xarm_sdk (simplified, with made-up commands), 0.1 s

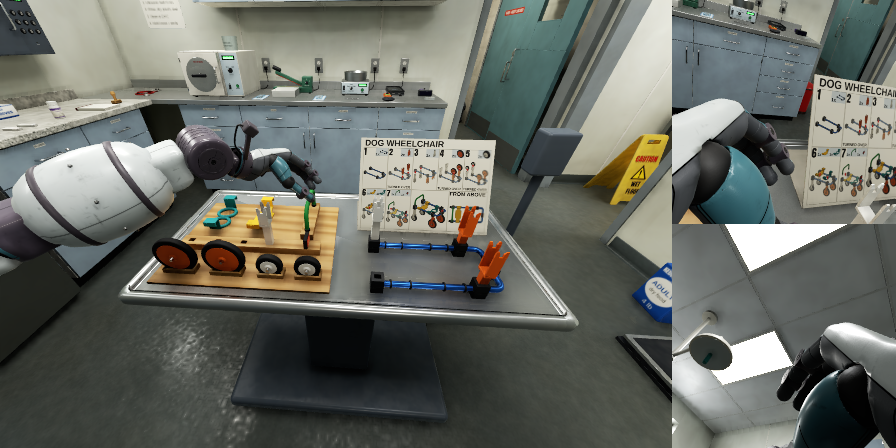R 599 -557 309, 57 81 13, 0 -16 99, 50, tips 22 23 153, 30 93 155, 6 93 155. L 828 101 212, 3 -72 -69, -100 0 -4, 52, tips 22 -22 153, 34 -94 155, 9 -94 155. Base. Head 3 36. Camera 262 5 512, 81 4 -59, 5 -100 0
right.set_servo_cartesian([598.7, -556.9, 308.5, 82.3, -5.2, 145.8])
right.set_gripper_position(360)
right.move_thumb(21.5, 22.7, 153.3)
right.move_index(29.7, 93.4, 154.7)
right.move_middle(5.9, 93.4, 154.5)
left.set_servo_cartesian([828.2, 101.0, 211.7, -177.0, -46.2, -92.0])
left.set_gripper_position(371)
left.move_thumb(21.7, -21.6, 153.3)
left.move_index(34.0, -93.9, 154.8)
left.move_middle(9.1, -94.0, 154.6)
base.move(0.0, 0.0, 0.0)
head.move(3.1, 36.0)

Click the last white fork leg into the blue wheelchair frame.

right.set_servo_cartesian([598.9, -556.8, 308.2, 82.3, -5.2, 145.8])
right.set_gripper_position(364)
right.move_index(29.7, 93.7, 154.7)
right.move_middle(5.9, 93.6, 154.5)
left.set_servo_cartesian([824.2, 155.1, 212.0, -177.1, -45.9, -91.6])
left.move_thumb(21.6, -21.5, 153.6)
left.move_index(34.1, -94.3, 154.8)
left.move_middle(8.7, -94.6, 155.0)
head.move(2.9, 36.1)
